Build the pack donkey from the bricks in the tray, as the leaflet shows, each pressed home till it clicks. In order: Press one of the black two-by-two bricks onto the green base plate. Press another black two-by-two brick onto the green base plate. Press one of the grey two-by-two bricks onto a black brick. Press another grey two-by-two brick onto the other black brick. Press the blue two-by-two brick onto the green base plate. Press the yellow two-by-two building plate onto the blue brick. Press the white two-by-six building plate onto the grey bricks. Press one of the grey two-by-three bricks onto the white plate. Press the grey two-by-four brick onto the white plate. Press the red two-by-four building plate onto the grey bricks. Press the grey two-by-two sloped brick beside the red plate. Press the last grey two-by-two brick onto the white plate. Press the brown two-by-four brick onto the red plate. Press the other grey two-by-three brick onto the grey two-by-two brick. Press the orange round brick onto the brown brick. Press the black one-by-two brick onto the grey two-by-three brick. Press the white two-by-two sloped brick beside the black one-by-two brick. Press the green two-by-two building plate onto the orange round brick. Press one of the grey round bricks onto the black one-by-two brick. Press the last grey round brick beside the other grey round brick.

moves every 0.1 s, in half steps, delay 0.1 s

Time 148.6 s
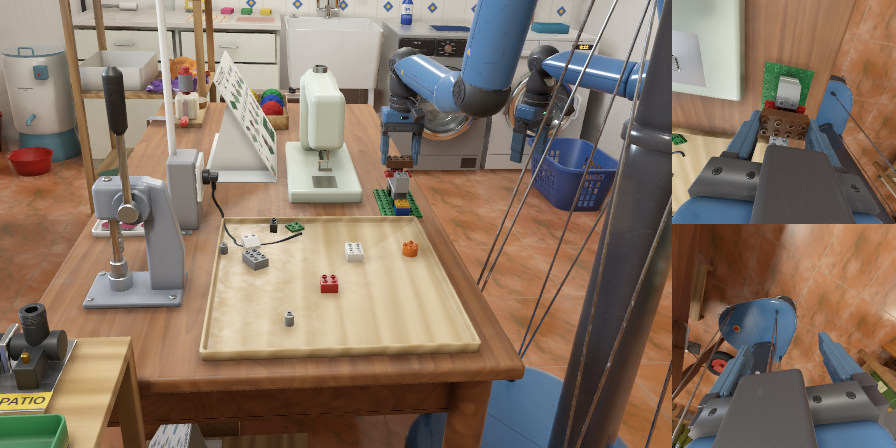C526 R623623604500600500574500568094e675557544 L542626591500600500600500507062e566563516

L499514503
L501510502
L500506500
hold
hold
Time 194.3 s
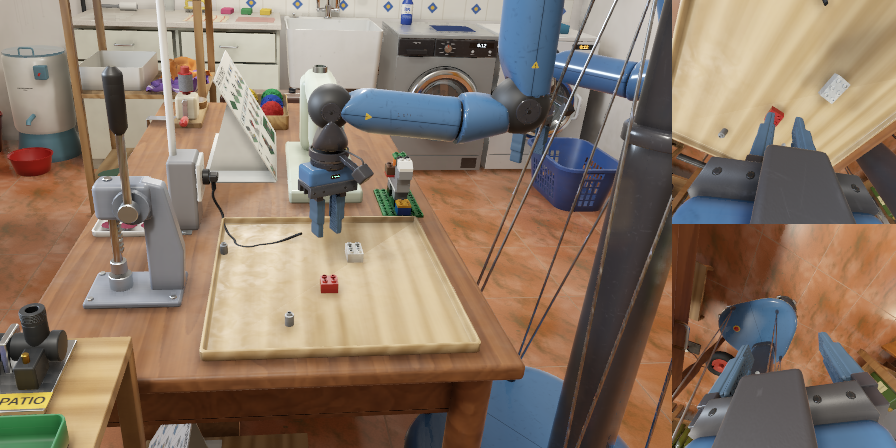C526 R623623604500600500574500568094e675557544 L499625496500600501587499550027e577564499

L454524381497484499500
L453522386497486499500
L459522397498488501500
L473526429498490501500
L486528461
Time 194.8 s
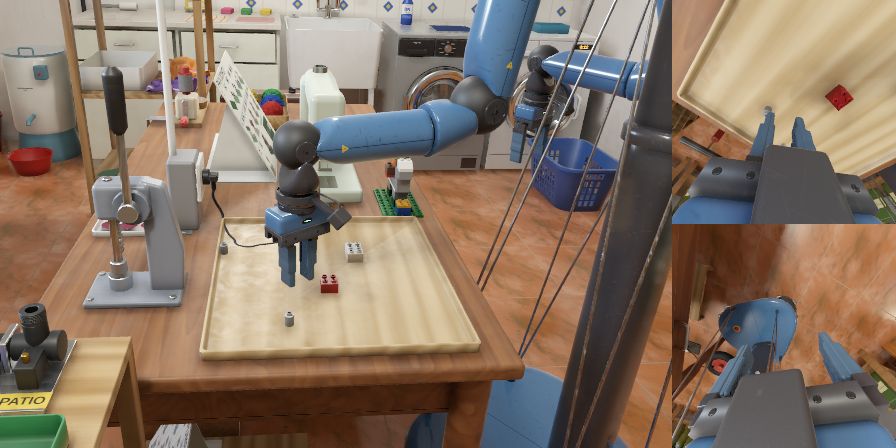C526 R623623604500600500574500568094e675557544 L486633462501600501578499562027e559563493

L494518485
hold
hold
hold
L499522498
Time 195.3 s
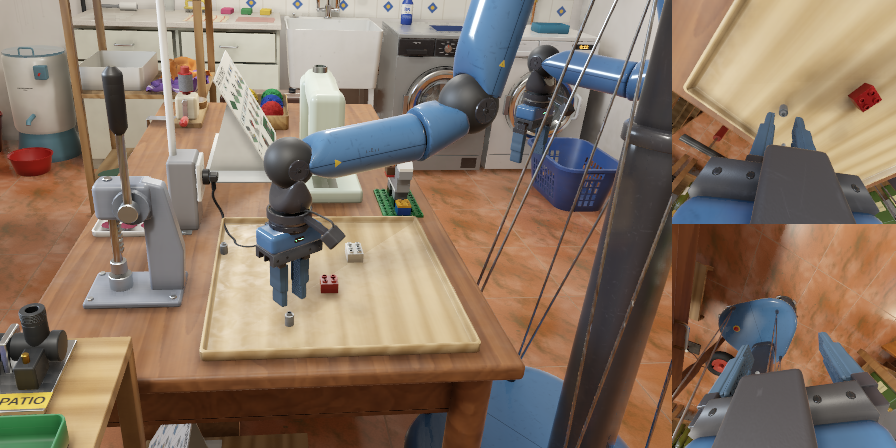C526 R623623604500600500574500568094e675557544 L484637457500600500577500564027e555562490

L499546498
L499550498
L500540500
L501524502
hold
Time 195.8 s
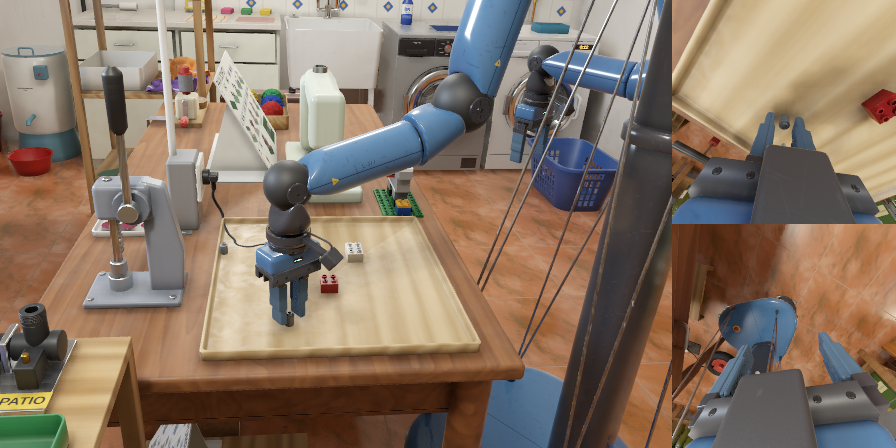C526 R623623604500600500574500568094e675557544 L484646456500600500577499564027e552562489

hold
L502498499498498501480
hold
L500500500500500500500
hold
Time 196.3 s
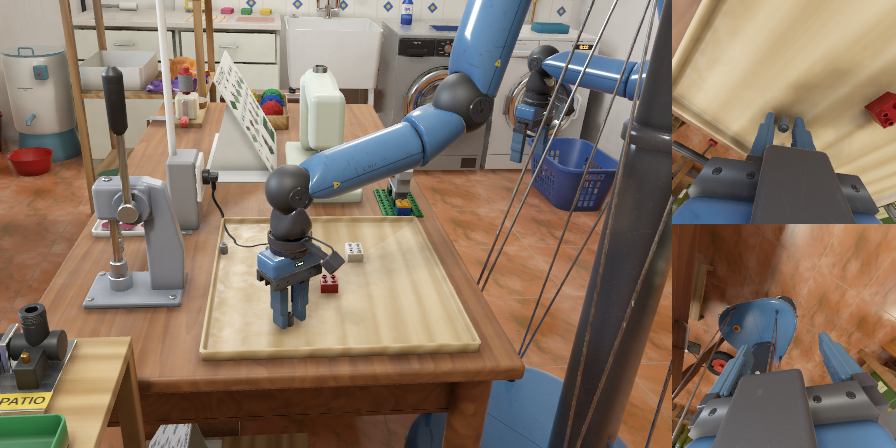C526 R623623604500600500574500568094e675557544 L484647456500600499576500565027e552562489

hold
hold
hold
hold
hold
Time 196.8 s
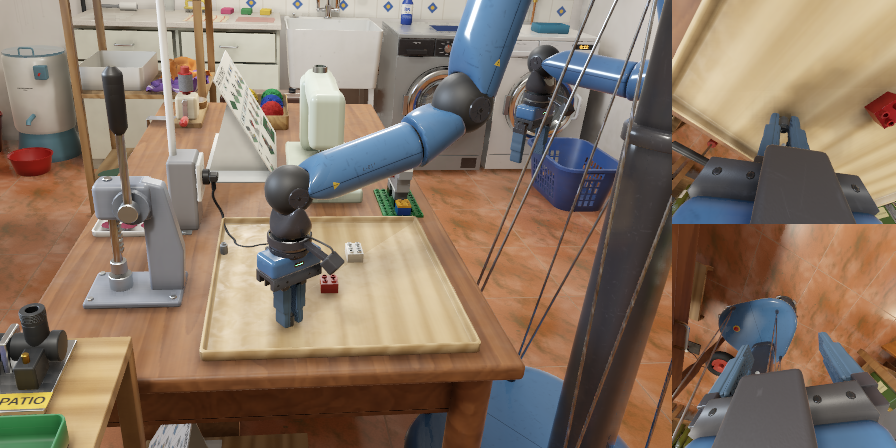C526 R623623604500600500574500568094e675557544 L484647456500600500576500564015e552562489

hold
L500474500
L502448506
L517440539500492500500
L534444574500484500500
L547456601502478499500
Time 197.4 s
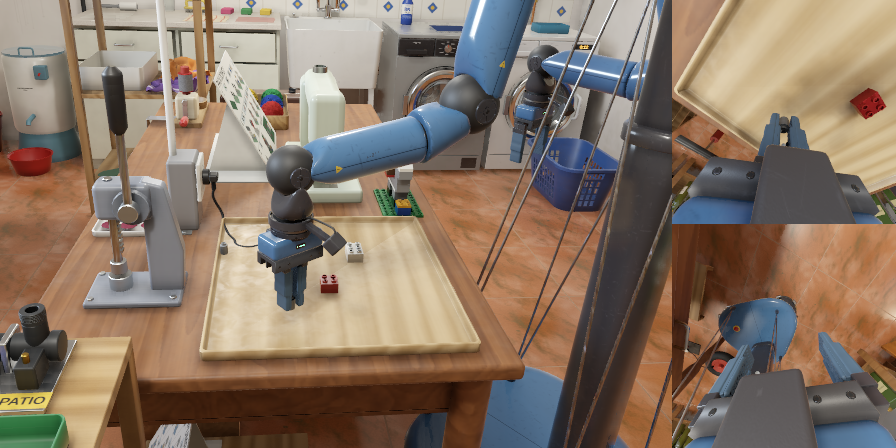C526 R623623604500600500574500568094e675557544 L485639460500600499575501566014e557563492

L550466616502474499500
L545472622502474499500
L536474623502474499500
L528474626502474499500
L527474627503474501500
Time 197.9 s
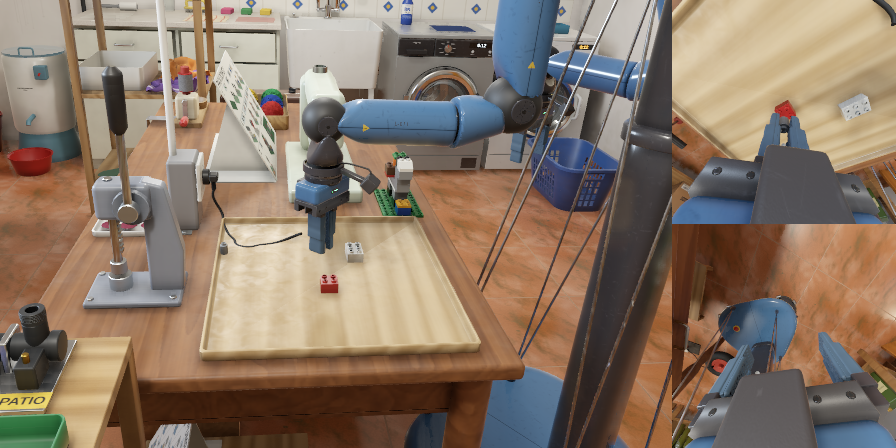C526 R623623604500600500574500568094e675557544 L497629490500600499558501582014e577564499

L534474624503474501500
L548474620502474499500
L562474615502476499500
L573476610502476499500
L575474606503474501500
